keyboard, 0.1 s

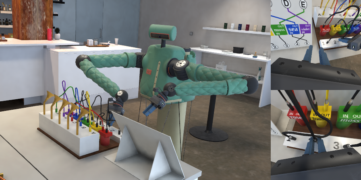R -123 690 1796, -31 74 -59, -88 0 47, 13. L 99 565 1680, -68 68 -28, -38 0 93, 23. Base. Camera 780, 2 25 97, 100 -6 0

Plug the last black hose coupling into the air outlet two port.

R> d1 f2 x12
